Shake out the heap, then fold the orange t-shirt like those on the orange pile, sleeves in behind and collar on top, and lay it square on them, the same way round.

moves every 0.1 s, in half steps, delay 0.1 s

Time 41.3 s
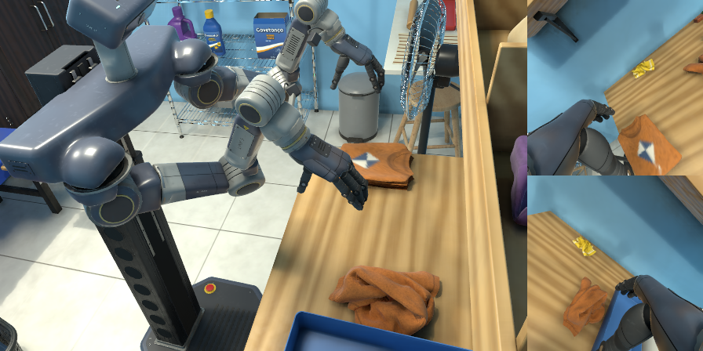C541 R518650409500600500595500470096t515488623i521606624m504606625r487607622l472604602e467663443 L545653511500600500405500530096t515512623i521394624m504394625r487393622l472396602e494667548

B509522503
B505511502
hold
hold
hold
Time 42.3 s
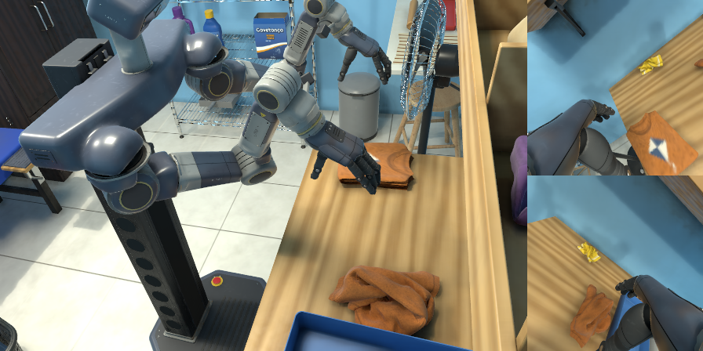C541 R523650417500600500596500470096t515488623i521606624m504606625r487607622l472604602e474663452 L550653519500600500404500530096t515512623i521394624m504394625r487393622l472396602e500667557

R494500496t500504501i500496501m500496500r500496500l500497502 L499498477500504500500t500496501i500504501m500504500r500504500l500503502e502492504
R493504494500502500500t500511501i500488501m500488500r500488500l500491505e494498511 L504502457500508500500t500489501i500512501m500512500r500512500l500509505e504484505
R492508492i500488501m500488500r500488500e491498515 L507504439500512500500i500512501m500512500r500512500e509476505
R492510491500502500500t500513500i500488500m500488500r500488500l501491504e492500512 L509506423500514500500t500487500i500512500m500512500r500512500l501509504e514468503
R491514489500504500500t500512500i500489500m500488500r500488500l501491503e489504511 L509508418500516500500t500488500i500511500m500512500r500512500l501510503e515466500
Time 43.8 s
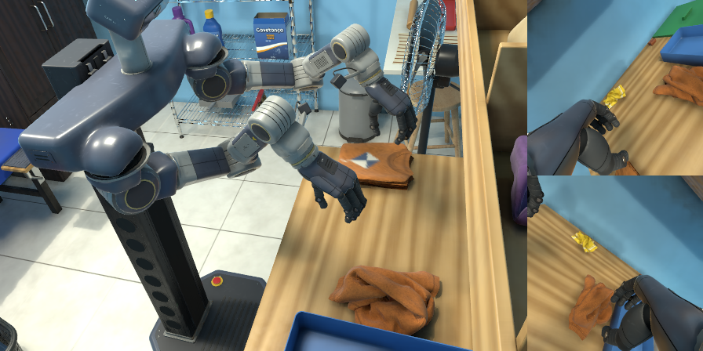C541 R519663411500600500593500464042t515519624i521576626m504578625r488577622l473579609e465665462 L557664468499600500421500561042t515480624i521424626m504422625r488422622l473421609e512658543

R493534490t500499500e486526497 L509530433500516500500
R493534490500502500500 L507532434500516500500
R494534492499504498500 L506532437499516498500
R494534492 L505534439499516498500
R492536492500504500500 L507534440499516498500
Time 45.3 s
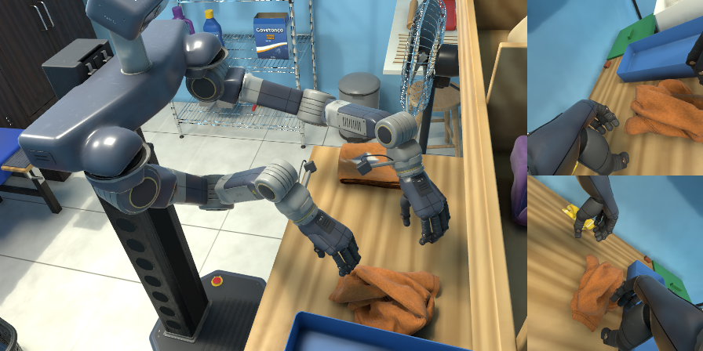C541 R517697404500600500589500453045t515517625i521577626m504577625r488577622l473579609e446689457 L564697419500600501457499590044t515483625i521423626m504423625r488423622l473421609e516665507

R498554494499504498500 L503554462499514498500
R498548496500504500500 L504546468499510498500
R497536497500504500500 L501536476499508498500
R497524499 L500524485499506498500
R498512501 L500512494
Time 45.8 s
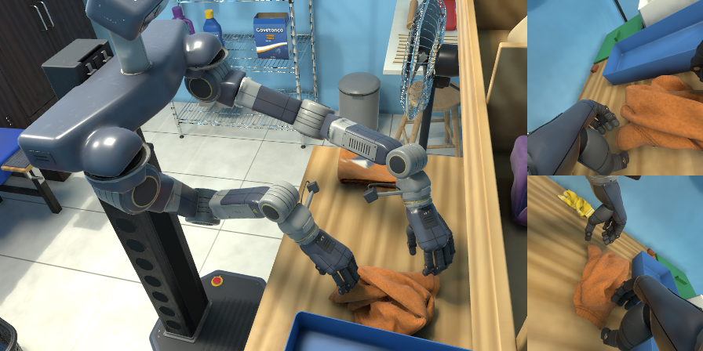C541 R516712403500600500587500450045t515517625i521577626m504577625r488577622l473579609e437697453 L566712408500600500469500595044t515483625i521423626m504423625r488423622l473421609e513666496

L497502499
L498498501500500500500
hold
hold
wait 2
L496496502
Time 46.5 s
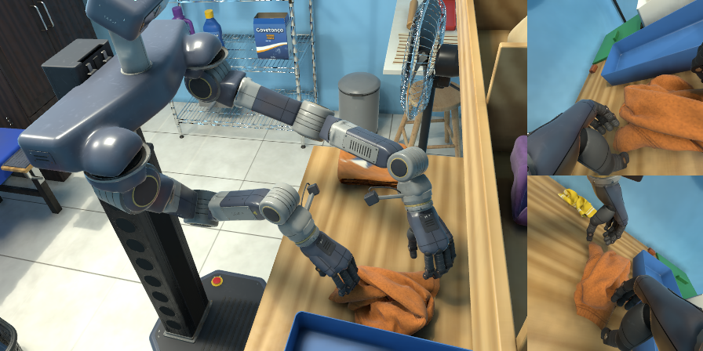C541 R517713403500600500587500450045t515517625i521577626m504577625r488577622l473579609e436698452 L566713408500600500469500595044t515483625i521423626m504423625r488423622l473421609e513666494

R496498502
hold
hold
hold
R497502499 L498500501e502494499
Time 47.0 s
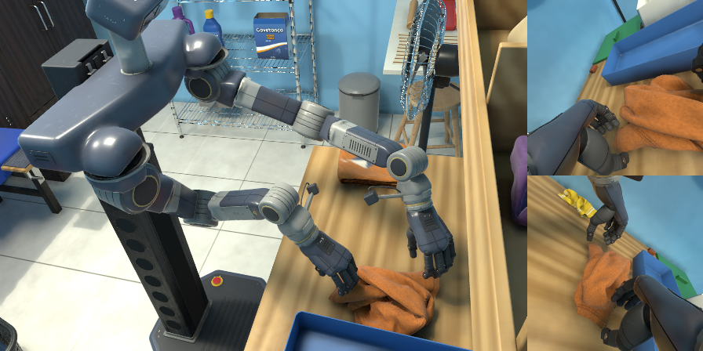C541 R516712403500600500587500450045t515517625i521577626m504577625r488577622l473579609e436698452 L566712408500600500469500595044t515483625i521423626m504423625r488423622l473421609e513666495

R498506501 L498506501e502494499
R498508501 L498508501
R498510501 L496510500
R498510501 L497510499
R498510501 L498510501
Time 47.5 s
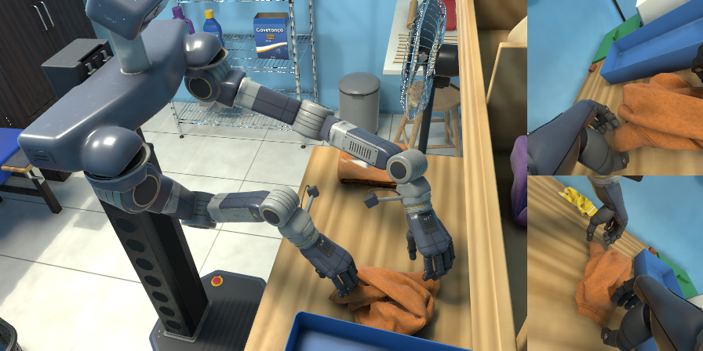C541 R516715403500600500587500450045t515517625i521577626m504577625r488577622l473579609e435698452 L566715408500600500469500595044t515483625i521423626m504423625r488423622l473421609e513666495

R498510501e500498504 L496510502
R498510501e500498504 L496510502
R498510501e497502499 L498508501
R498510501e496504495 L498508501
R498510501 L498510501
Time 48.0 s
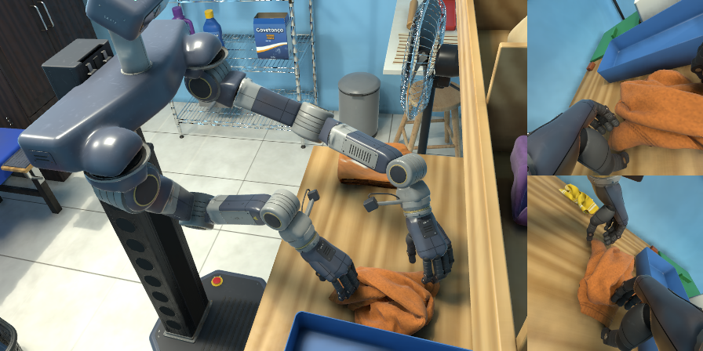C541 R516718403500600500587500450045t515517625i521577626m504577625r488577622l473579609e433699452 L566718408500600500469500595044t515483625i521423626m504423625r488423622l473421609e512668495

R498510501500502500500 L498510501
R498510501 L497508499
R498510501 L498508501
R498510501 L496510502
R498510501 L496510500
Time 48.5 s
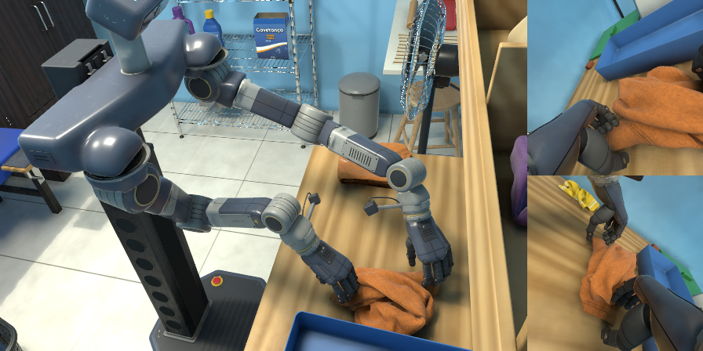C541 R516721403500600500586500449045t515517625i521577626m504577625r488577622l473579609e432700451 L566721408500600500469500595044t515483625i521423626m504423625r488423622l473421609e512668494

R498510501 L497510499
R498510501 L498510501
R498508501 L498508501
hold
hold
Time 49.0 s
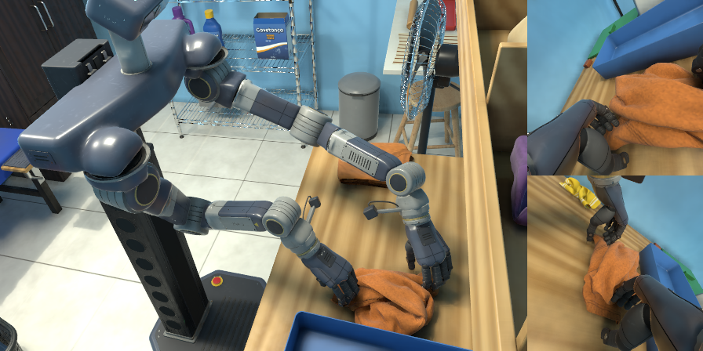C541 R517723403500600500586500449045t515517625i521577626m504577625r488577622l473579609e430701450 L566723408500600500469500595044t515483625i521423626m504423625r488423622l473421609e511670493

R497500499
R497502499 L496500502
R498504501 L498502501
R498504501 L498504501
R498506501 L498502501
R498506501 L498502501
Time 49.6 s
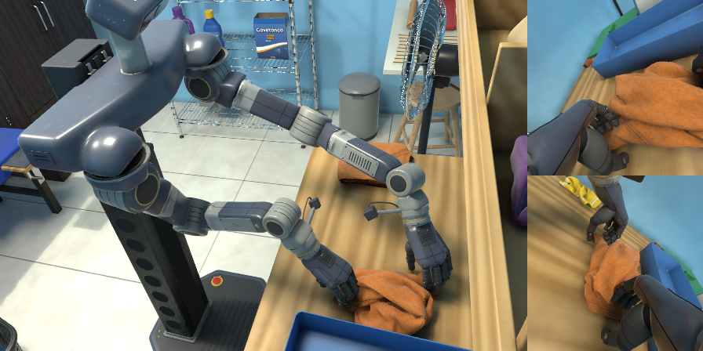C541 R516724403500600500586500449045t515517625i521577626m504577625r488577622l473579609e429701449 L566724408500600500469500595044t515483625i521423626m504423625r488423622l473421609e511670493

R498504501 L498502501
R498506501 L496504502
R498506501 L496504502
R498506501 L498504501
Rm500501501 L498504501
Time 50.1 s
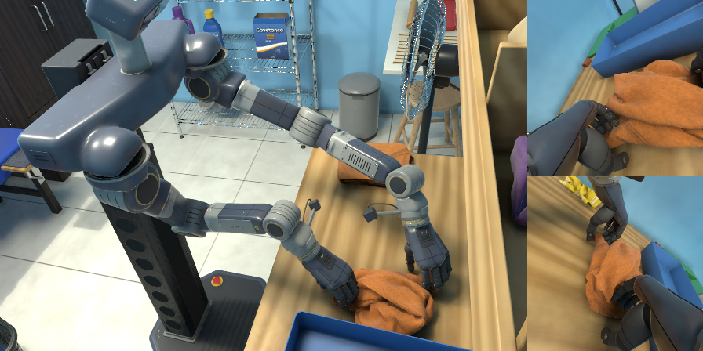C541 R517726403501600500586499449045t515517625i521577626m504576625r488577622l473579609e429702449 L566725408500600500469500595044t515483625i521423626m504423625r488423622l473421609e511670493

Ri500500499 L498504501m500500501
L498506501
hold
R497506499
Lm500498501
hold
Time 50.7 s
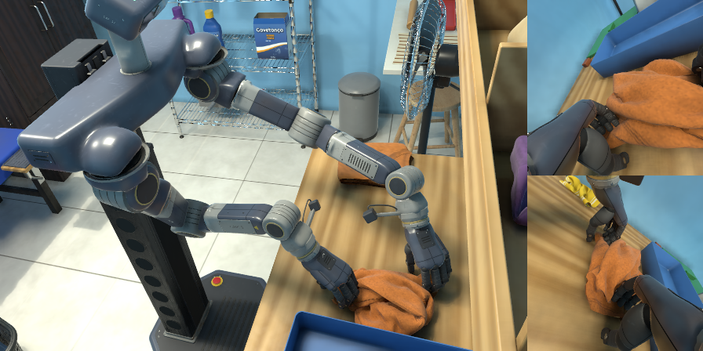C541 R517726403501600500586499449045t515517625i521577625m504577625r488577622l473579609e428702448 L566726408501600499469501595044t515483625i521423626m504424625r488423622l473421609e510670493

Rt500501500i500500501m500500501r500499500l500499500 Lt500499500i500502500m500500501r500501500l500501500
Rt500505500i500496501m500495500r500495500l500495500 Lt500494500i500506500m500505500r500505500l500505500
Rl500495500 Ll500505500
Rt500505500i500495500m500495500r500495500l500495500 Li500506500m500505500r500505500l500505500
R496504502t500505500i500495500m500495500r500495500l500495500 Lt500495500i500506500m500505500r500505500l500505500
Rt500504500i500494500m500495500r500495500l500495500 Lt500495500i500506500r500505500l500505500
Rt500505500m500495500r500495500l500495500 Lt500495500i500506500m500504501r500505500l500505500
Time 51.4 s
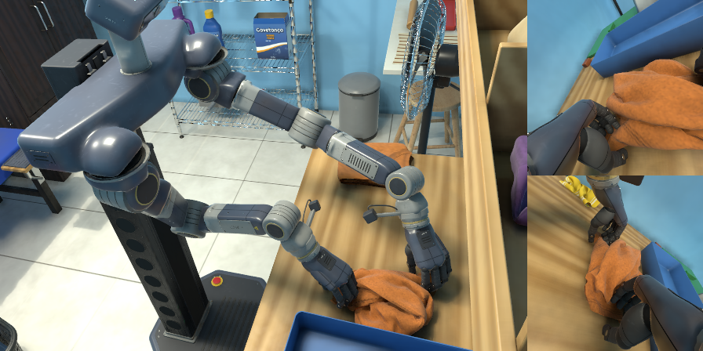C541 R517726403501600500586499449035t515522625i521574626m504571625r488571622l473573609e428702448 L566726407501600499469501595032t515477625i521430626m504430625r488429622l473427609e510671493

Rt500505500i500494500m500495500r500495500l500495500 Lt500495500i500507500m500504501r500505500l500505500
Rt500505500i500493500m500495500r500495500l500495500 L497504503t500495500i500507500m500504501r500505500l500505500
Rt500505500m500495500r500495500l500495500 Lt500495499i500507499m500505500r500505500l500505500
Rt500505500i500493500m500495500r500495500l500495500 L497506503t500495500i500508499m500505500r500505500l500505500
Rt500505500i500492499m500495500r500495500l500495500 Lt500495500i500507499m500504500r500505500l500505500
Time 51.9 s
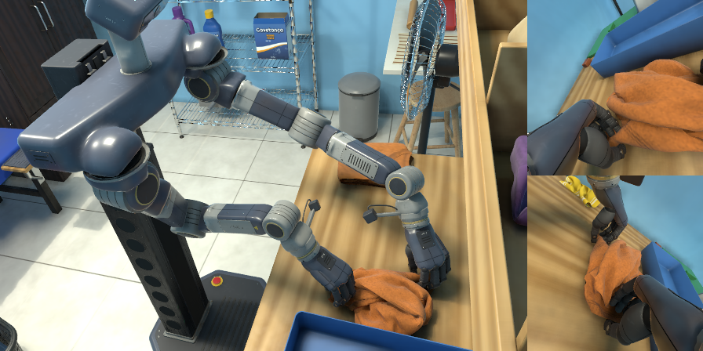C541 R517726403501600500586499449021t515529625i521568626m504564625r488563622l472565609e428702448 L566726407501600499469501595016t515469625i521439626m504437625r488436622l472435609e510671493

Rt500505500i500492499m500495500r500494500l500495500 Li500506500m500504501r500505500l500505500
R497506499t500505500i500492499m500495500r500494500l500495500 Lt500495500i500506500m500503501r500505500l500505500
Rt500505500i500493500m500495500r500494500l500495500 L497506503t500494500i500506500m500503501r500506500l500505500
R496506500t500505500i500494500m500495500r500494500l500495500 Lt500493499i500507498m500504500r500506500l500505500
Rt500505500i500493499m500495500r500494500l500495500 Lt500492499i500508498m500504500r500506500l500505500
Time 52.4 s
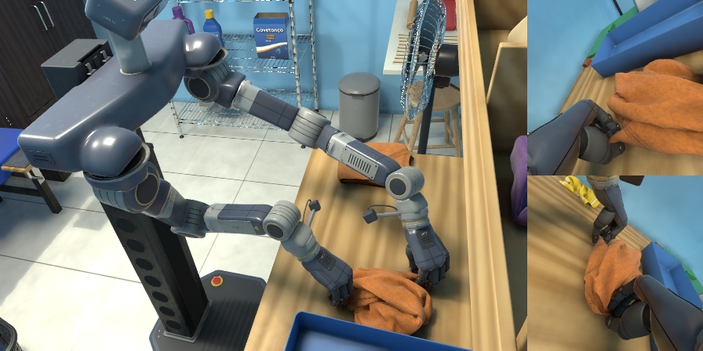C541 R517726403501600500586499449006t515537625i521560626m504556625r488555622l472558609e428702448 L566726407501600499469501595005t515465625i521446627m504443625r488444622l472443609e510670492

R496508502t500506500i500498499m500495500r500494500l500495500 Lt500495499i500504499m500504500r500506500l500505500
Rt500507500m500495500l501495500 Li499503499m500499500r500505499l501505500
R496506502m500494499l501496500 Lt502478492i498512495m500504498r500504499
Rt501510496i499493498m500496498 Lt504464484i497519492m500508496
R497506499t502526489i499484495m501491495 L497506503t506455476i497523488m500511495l500501500
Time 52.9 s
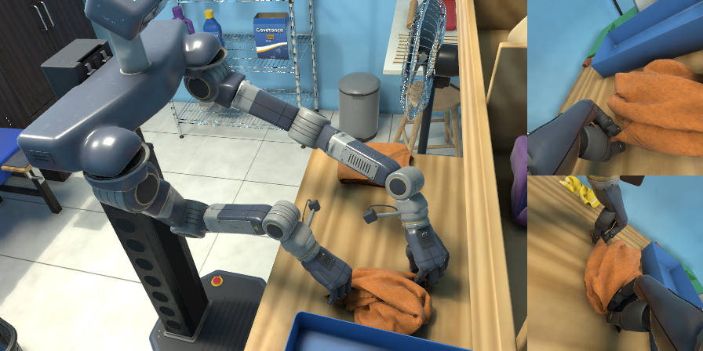C541 R517726403501600500586499449000t515541626i521558626m504551627r488547622l472550609e428702448 L566726407501600499469501595003t515465626i521449626m504445625r487452622l473450609e510670492

Rt504539480i498477491m501487493
Rt505541477i498477489m501487493
Li496525488
hold
hold
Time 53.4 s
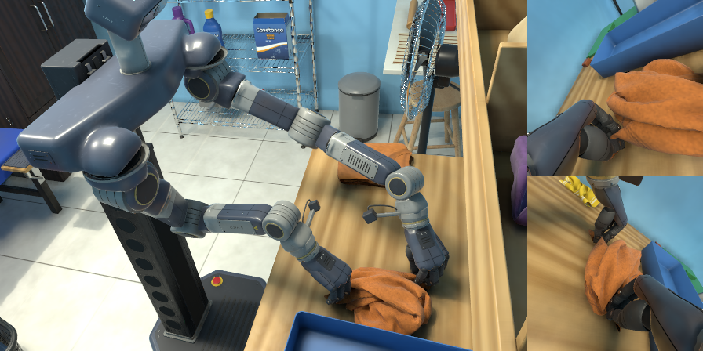C541 R516726403501600500586499449000t517546625i523554626m507551626r488547622l473549609e428702448 L566726407501600499469501595000t516462625i522447626m503447624r487453621l472451609e510670492

Rt504538478
L499508503
hold
R498506501 L497506503
hold
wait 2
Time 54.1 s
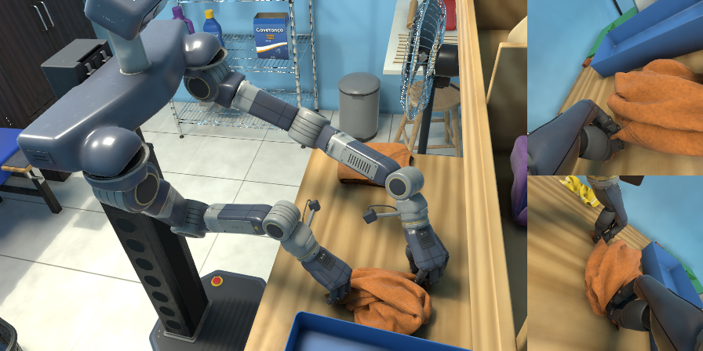C541 R516726403501600500586499449000t516547624i523554626m506550626r488547622l473549609e428702448 L566726407501600499469501595000t515462625i521447626m503447624r487453621l472451609e510671492

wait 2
R498492501501498502500 L500492504
R499476503 L500476506
R502458504500496500500 L499458507501498502500
R500444504500494500500i496477489 L498442510501496502500
R497442503 L497438512
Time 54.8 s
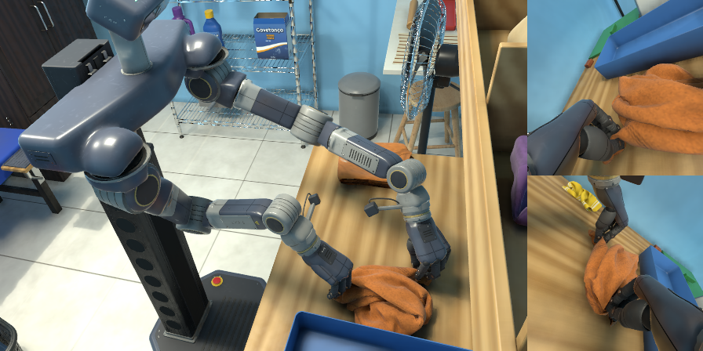C541 R517720404500600500588500452000t515550623i523555626m506547625r488547622l473549609e431701450 L566720409500600500468500595000t515462625i521447627m503447624r487453621l472451609e511669494

R499444503498496501500 L497442514500496500500
R502446504500494500500 L497444514500494500500
R502446504499494498500e536474518 L498446516500492500500
R502448504498494496500e530476515 L497448519497490499500
R502448504498492494500e528478510 L496448521495488498500
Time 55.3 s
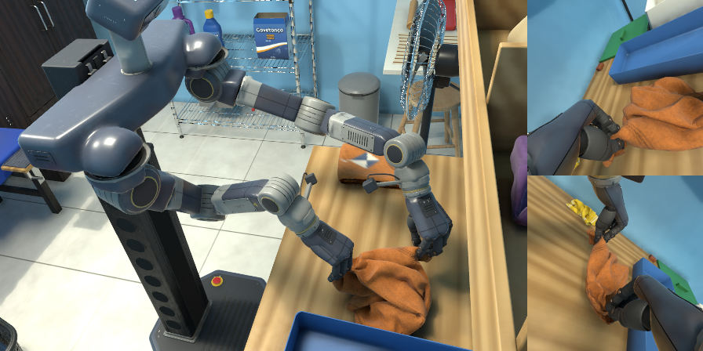C541 R517704405501600499590499456000t516550623i523555626m506547625r488547622l473549609e441695454 L566704413500600500463500593000t515462625i521447627m503447624r487453621l472451609e514666500

R502450504498492494500 L494448526497486497500e508490535
R503452503498494496500 L493448529497486497500
R504452500498494496500 L494450531495488498500
R506452500498494494500 L494452533495488498500
R507452501500494494500 L491454536497486497500
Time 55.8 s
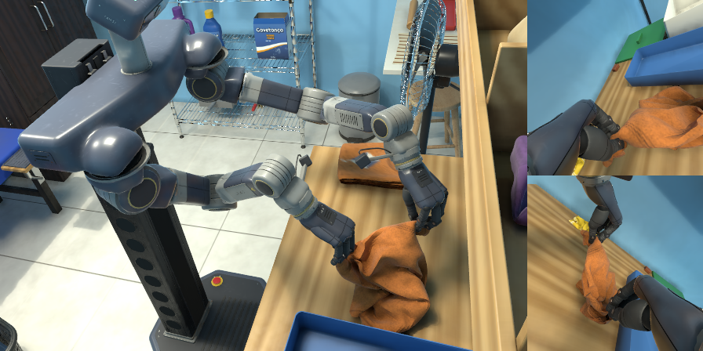C541 R519691405505600498592495462000t516550623i523555626m506547625r488547622l473549609e448689457 L565690420503600495451506587000t515462625i521447627m503447624r487453621l472451609e516665510

R507454501500492494500 L490454537497486497500
R508454499498492494500 L491454541497486497500
R508456499498494494500 L490456543497488497500
R508462499498494496500e526472504 L490460539497490499500
R507468501498494496500 L491468534497490499500
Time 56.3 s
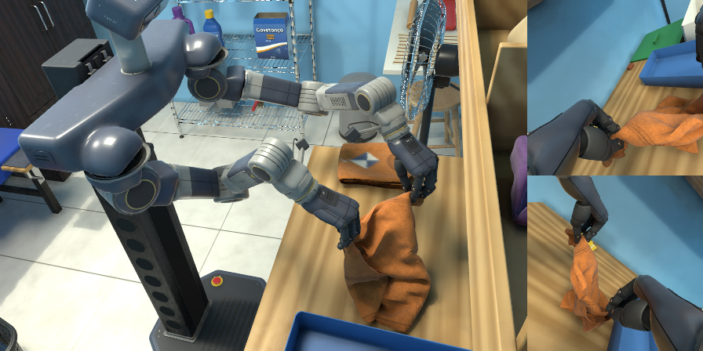C541 R522678405510599496594489468000t516550623i523555626m506548625r488547622l473549609e456682457 L563678431507599491441511580000t515462625i521447627m503447624r487453621l472451609e516665520

R506476500498496496500 L492476527497492499500e499494524
R504484498 L493484518497494499500
R499492498t504533480 L495490509
R497496499
hold
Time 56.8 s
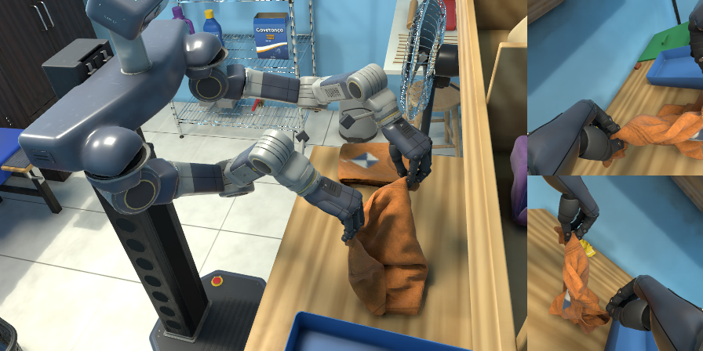C541 R524674405512599496595487471000t516551623i523555626m506548625r488547622l473549609e460678458 L562673437508599490436513576000t514461625i521447627m503447624r487453621l472451609e516664525

hold
R497500499 L497498499
hold
Rt499492501i498497499m498503500r500504500l500504500
R497500497
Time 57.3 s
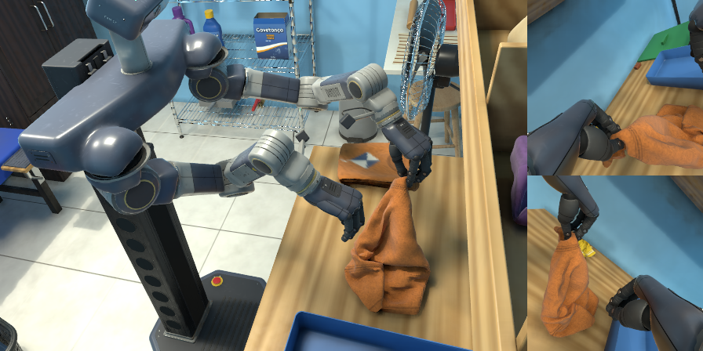C541 R524673405512599496595487471000t516551623i523555626m506548625r488547622l473549609e460678458 L562673437508599490437513576000t514461625i521447627m503447624r487453621l472451609e516664525

Rt501514492i497486495m499497498
R497500499t504530482i497478490m500493497
Rt505532480i497477489m500493496
Rt504527484i497479490m500494497
Rt504521489i498482492m501496498
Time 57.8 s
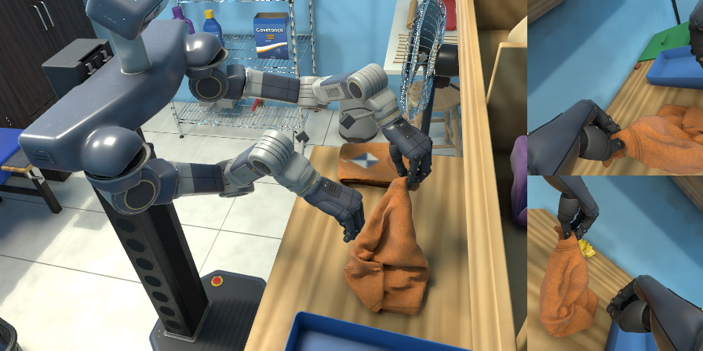C541 R524674405512599496595487471000t514551621i522554626m503546623r488551622l473553609e460678457 L562673437508599490437513576000t514461625i521447627m503447624r487453621l472451609e516664525

Rt504519490i498484493m502497498
Rt504517491i497485493m502497498
Rt504519490i497484493m501496498
Rt504524486i497481491m501495497
Rm501494497
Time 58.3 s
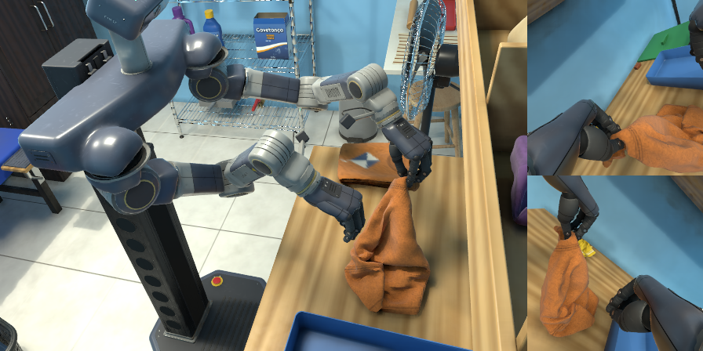C541 R524674405512599496595487471000t515552621i525553626m504547624r488551622l473553609e460678457 L562673437508599490437513576000t514461625i521447627m503447624r487453621l472451609e516664525

Rt503521488i495484493m501495497
Rt505523486i497481491m500493496
Rt505523486
Rt504520488i500478490m500494497
Rt504515492i497485493m502496498
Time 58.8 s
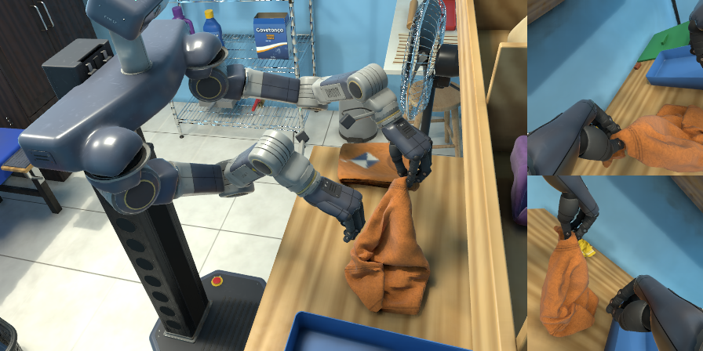C541 R524674405512599496595487471000t514555620i523552625m503547623r488551622l473553609e460678457 L562673437508599490437513576000t514461625i521447627m503447624r487453621l472451609e516664525

Rt504516491i496487494
Rt505519488i497485493m502494497
Rt506522486i499482491m501492496
R496500500501498497500t506518488i500484492m501494496r500502500l499502501 L498492501
R493500499500494496500t503495501i500503500m500509501r499511502l497512502 L498478501499500498500
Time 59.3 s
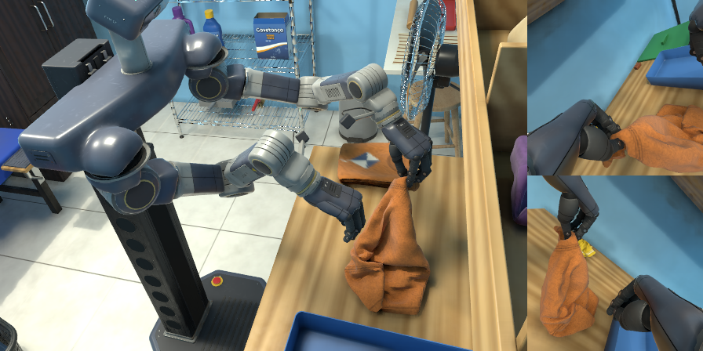C541 R524674405512599496595487471000t513558619i521550625m504548624r488551622l473553609e460678457 L562673437508599490437513576000t514461625i521447627m503447624r487453621l472451609e516664525

R488500498500492494500t502466507i501525503m498535503r499529502l497532501 L497462499497500497500
R484502498500490489500t500448507i501538502m498544502r500539500l500536498 L496446500496498495500
R482502499499488487500t499442507i501536502m500540503l501526497 L496438502496498495500
R480502500500486489500t502460501i499526499m502519499l503514496 L496434502496500495500
R480504500502486488500i499512498m502506499r500507498l502507497 L496436502494498496500
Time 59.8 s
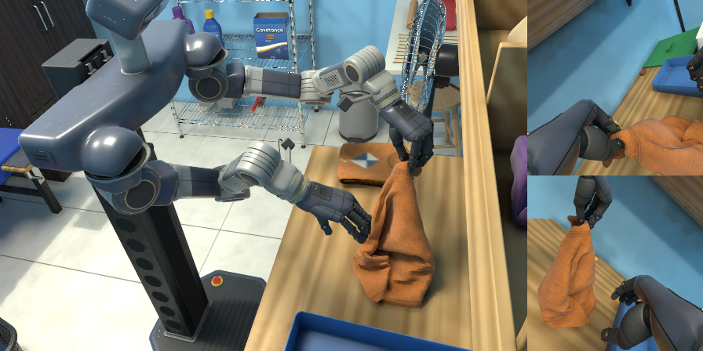C541 R521674405521598497596479480064t513509626i522586627m502590626r487590623l471591609e457682457 L562660437512598486436518575000t514461625i521447627m503447624r487453621l472451609e517659524

R482504499502486488500m501503499r500503499 L497436503494498496500e509466501
R482502499500486489500 L498434501494500496500e509462501
R481502497499486487500 L499434503495498493500
R481504497501486487500 L496436502495498493500
R481504497502486488500 L496436502496500495500
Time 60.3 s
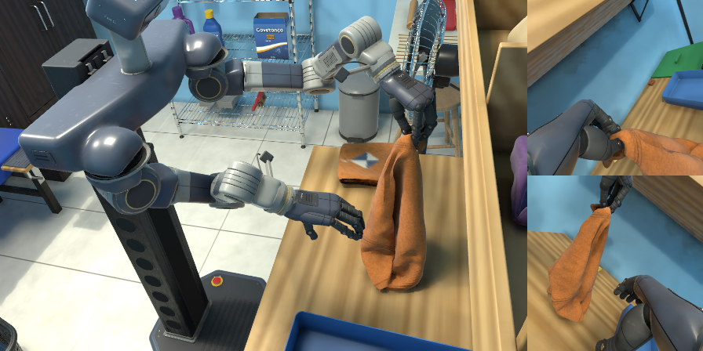C541 R517675405532595501594468493081t515499624i521594625m504594625r487595622l473593608e454686455 L563643438517597481436525573000t514461625i521447627m503447624r487453621l472451609e520650524

R481504497500486489500 L496436502494500496500
R482504499500486489500e494508496 L496436502494498496500
R482504499502486488500 L496434502493498494500
R482502499502486488500 L496434502495498493500
R481504497500488489500 L496436502496498495500
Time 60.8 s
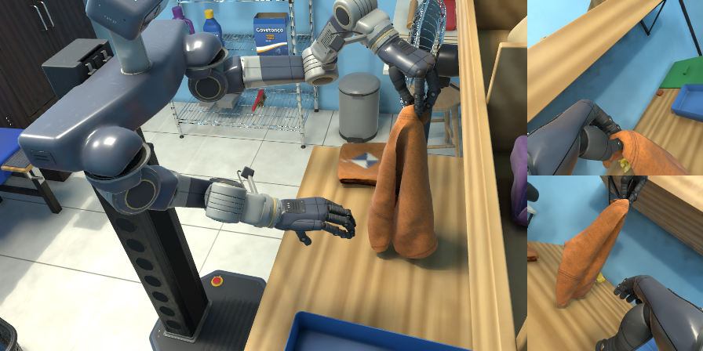C541 R513676405542590506590457506081t515499624i521594625m504594625r487595622l473593608e452689453 L563625438521595476437532571000t514461625i521447627m503447624r487453621l472451609e521641522

R482504499499488487500 L498436501494498496500e500460496
R482504499501486487500 L496434502493500494500
R482502499502486488500 L497436503495500493500
R484504498500486489500 L496440502496498495500
R486504497501488491500 L496444502496498495500
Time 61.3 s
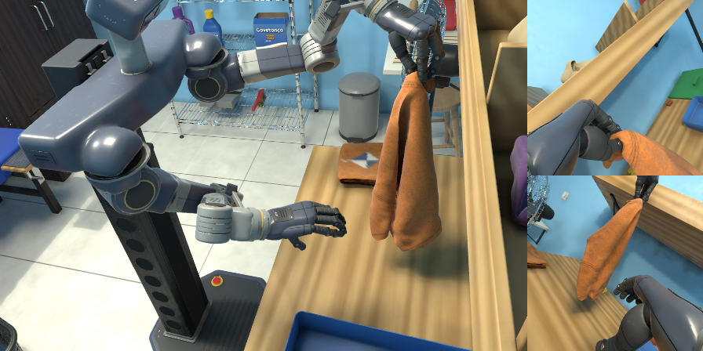C541 R509677405551585512583447517081t515499624i521594625m504594625r487595622l473593608e450693450 L563607439526592472438538569000t514461625i521447627m503447624r487453621l472451609e521630520

R486504497501490493500 L496452502496498495500
R488502498500494494500 L498466501t506459477
R494500500500496496500 L498478501497500497500
hold
L498496501
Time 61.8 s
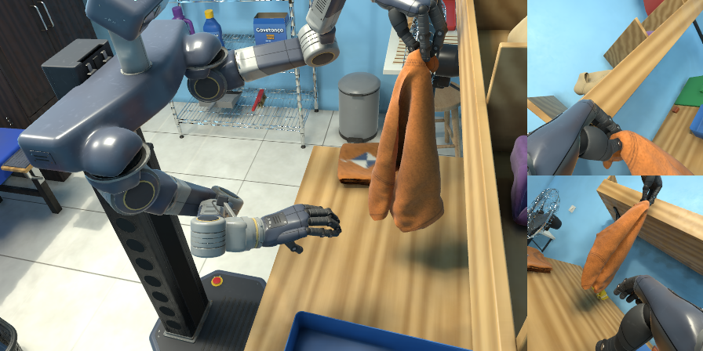C541 R507678405555582516579442522081t515499624i521594625m504594625r487595622l473593608e449694448 L563597439529591469439542567000t514461625i521447627m503447624r487453621l472451609e520624518

hold
hold
hold
hold
L496500500
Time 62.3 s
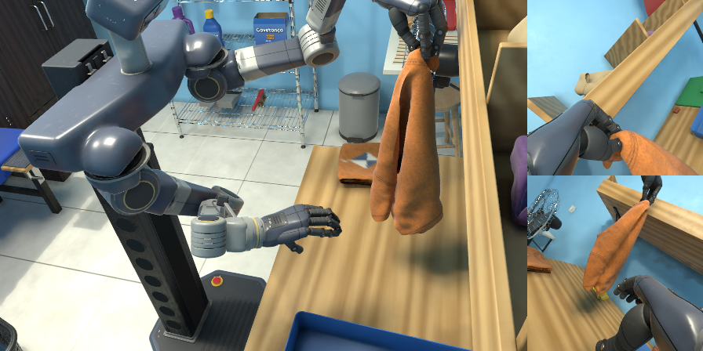C541 R507678405555582516579442522081t515499624i521594625m504594625r487595622l473593608e450694448 L563597439529591469439542567000t514461625i521447627m503447624r487453621l472451609e520624518

L495500498
hold
hold
hold
hold
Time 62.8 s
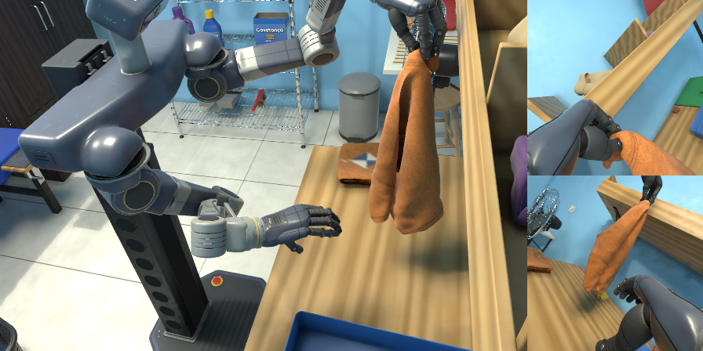C541 R507678405555582516579442522081t515499624i521594625m504594625r487595622l473593608e450694448 L563598439529591469439542567000t514461625i521447627m503447624r487453621l472451609e520624518

hold
hold
hold
hold
hold
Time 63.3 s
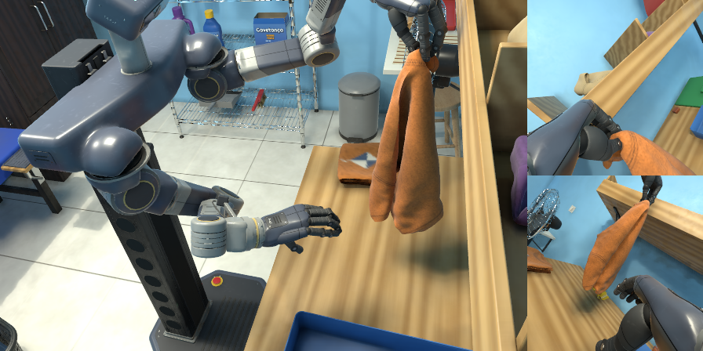C541 R507678405555582516579442522081t515499624i521594625m504594625r487595622l473593608e450694448 L563598439529591469439542567000t514461625i521447627m503447624r487453621l472451609e520624518

hold
hold
hold
R488500488500504504500t500506500i500494500m500495500r500495500l499494502 L488504492501494502500
R476498473499508509500e509510470 L477510481501486502500
R466498460498512512500i500494500m500495500r500495500e504524448 L466514471501480502500
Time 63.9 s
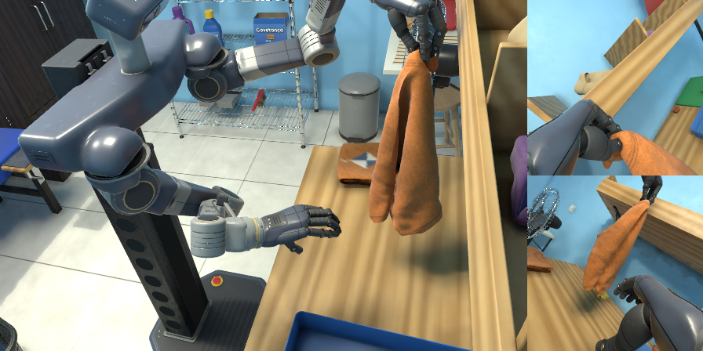C541 R506678404554583515580444521079t515500624i521593625m504594625r487594622l473592608e450694447 L562598438529591470437542565000t514461625i521447627m503447624r487453621l472451609e520624518

R463498453497516514500t499505500i500494500m500495500r500495500l500500499e503530436 L459520465503476501500e497486484
R463498453499516518500t499505500i500496500m500495500r500495500e505526430 L457524464503474501500
R464498456499516518500t500505500m500499500e506518432 L461526469502474504500
R468498461498518516500t501517499i500491500m500496500e498520434 L464528472502474504500
R473498466498518516500t500505500i500497500m500498500e476530417 L465528474501476502500
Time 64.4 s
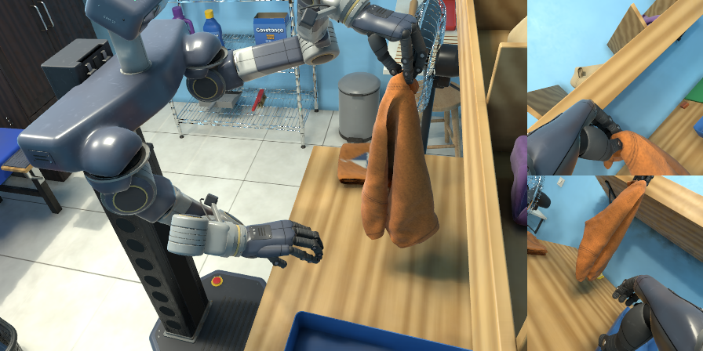C541 R496677392543590507589456510062t515508624i521585625m504586625r487586622l474583611e451700430 L552604430533592478423540550000t514461625i521447627m503446624r487453621l472451609e520621512

R476498473498514516500t500498500i500501500m500498500e459530409 L467526477501478502500
R480498478497512514500e455524413 L471524482503480501500
R481498482498512512500e455516419 L471524484503480501500
R483498485498512512500e458510420 L472526486501480502500
R486500488498512512500e458504422 L475528487501480502500
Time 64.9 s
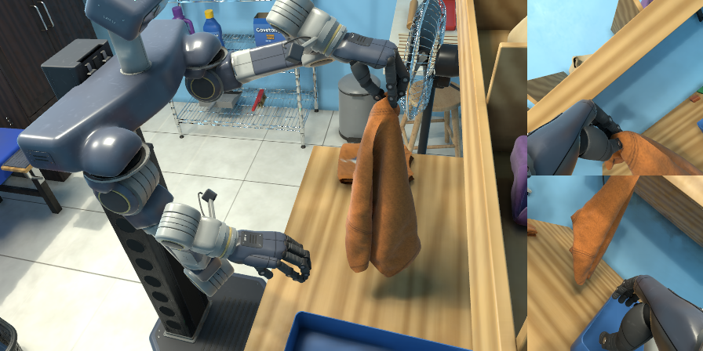C541 R490677384531595500595469499058t515511624i521584625m504584625r487585622l474583611e442707407 L545612425535592486414538535000t513461625i521447627m503446625r487453621l472451609e519618503

R486502488500512511500e460498426 L473536488502480504500
R486504488503510512500e460492432 L468542485502480504500
R486506488503510512500e462488440 L467546484501480502500
R487508490501512513500e464488446 L469548487501480502500
R491506495501510513500e470484445 L473548492502480504500e494510470
